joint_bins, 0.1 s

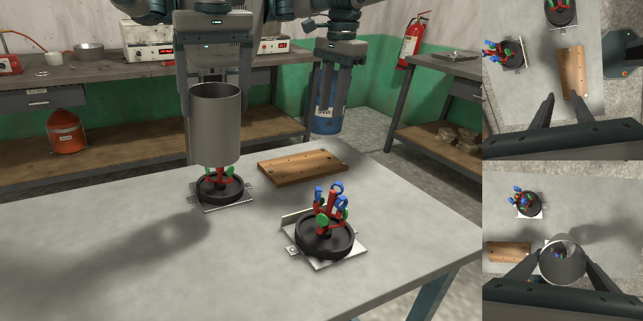R joints 117 30 -114 90 113 -81 54, 652 -175 263, 0 0 -100, -1 -100 0, 101. L joints 106 34 -103 108 99 -82 -12, 579 142 198, 4 1 -100, -99 -10 -4, 42. Torso joints 685. Base. Camera 1206 -315 480, -81 29 -51, 32 95 2

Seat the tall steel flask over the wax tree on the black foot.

131 129 128 139 129 130 136 181 128 128 128 128 128 128 128 84 128 128 128 128
